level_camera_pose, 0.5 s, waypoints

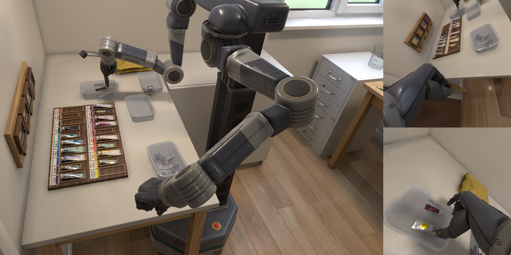R -344 742 1241, 2 100 -6, -30 6 95, 48, tips 15 3 125, 15 90 126, 6 43 74, -10 40 66, -21 39 60. L -30 651 461, 0 100 0, 74 0 -67, 0, tips 14 -39 124, 18 -50 125, 7 -43 73, -10 -41 65, -21 -40 59. Base. Camera 804, 6 63 78, 100 -9 0
R414686560502600494470506595048t500500500i500500500m500500500r500500500l500500500 L493663365500600500574500433000t500500500i500500500m500500500r500500500l500500500 B500500500

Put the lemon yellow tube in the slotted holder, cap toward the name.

R418682552504600493451508587020t500519500i500478500r500500499 Lt500496499i500498500
